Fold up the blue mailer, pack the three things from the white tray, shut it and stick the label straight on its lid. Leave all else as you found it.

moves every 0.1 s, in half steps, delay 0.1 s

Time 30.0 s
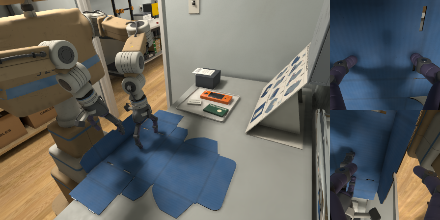C534 R441607384512597520413501549090t500447646i500554646e399526333 L474626396509599494553501585069t500541646i500456647e473536451

R507510500495578522500e527484544 L593440520447506524500t500510500i500491500
R513516502491580520500i500499500e528490541 L625440526423510531500t500520502i500476503
R510520501490580518500e526490542 L635444527413512531500
R506522499491580515500e524500539 L631462522417506526500
R501522497493578511500e519506535 L616488515428496524500
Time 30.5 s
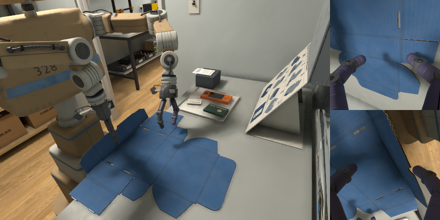C534 R444611384504600508468494594089t500447646i500553646e406523343 L501612399486580442552556565072t500545646i500457647e489541491

R498524497494564506500e514506527 L586512505448488523500
R498522497495550503500 L564524500464484525500
R497520499497542502500 L552528496472484527500
R495526503498548504500 L543528497475484525500e469562423
R495538503496562505500 L522514501
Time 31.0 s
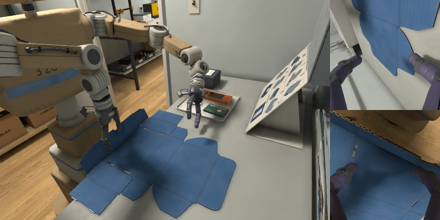C534 R444618383501600502524498597089t500447646i500553646e409527348 L522616399479547414528587541075t500546646i500454646e485557483

R495542503495564503500e509528522 L504502502495496503500
R494528501496540500500e508510516
R496508500499514498500
hold
L493496500
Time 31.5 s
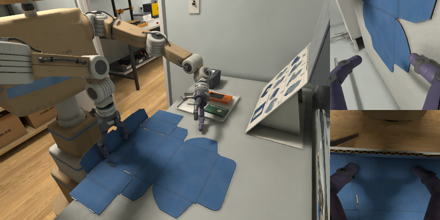C534 R444625384500600500552501586089t500447646i500553646e410530350 L524617399480544413526588539075t500546646i500454646e483559481

hold
hold
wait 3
R496498498
hold
hold
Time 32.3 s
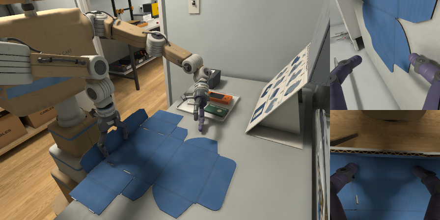C534 R444625383500600500551500586089t500447646i500553646e410530350 L523617399480544413526588539075t500546646i500454646e483559481

R497498499
hold
R497500499
R497512502 L495496503
R495522503 L495498503
R495522503 L492506498
R496514500 L489510493
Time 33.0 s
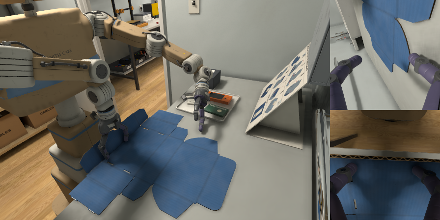C534 R444628384500600500551500586089t500447646i500552646e410533351 L524618399480544413525588539075t500546646i500454646e483560480

R494508499 L490506495
R497508499i500500501
R497504499
L494496501
hold
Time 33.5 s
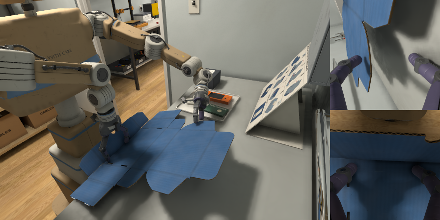C534 R444630384500600500551500586089t500447646i500552646e410534351 L523620398480544413525588539075t500546646i500454646e482561477

hold
hold
hold
L480494479
L466494457
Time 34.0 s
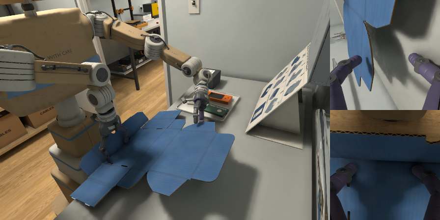C534 R444630384500600500551500586089t500447646i500552647e410534350 L522620397480544413525588539075t500546646i500454646e482561477

L459496445
L462496446
L460496447
R497498499 L465496451
R499488498i500500501 L474496469
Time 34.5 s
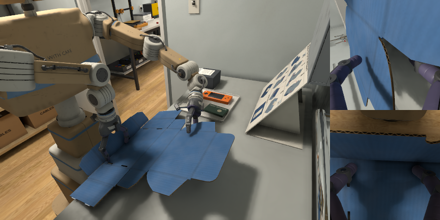C534 R444630384500600500551500586089t500447646i500552647e410534350 L513620382480544413526588539075t500546646i500454646e480561472

R507478496499500498500
R529470498493500488500
R553472502485500476500
R563490503482500471500i500500499
R559510501483500473500
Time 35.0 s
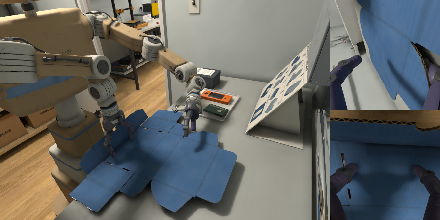C534 R454625384513599492551500586089t500447646i500552647e412531355 L513620381480544413525588539075t500546646i500454646e480561472

R538520500489502483500
R515520498 Lt500500501
R501518497
R498518497i500501501 L494496499
R498518497
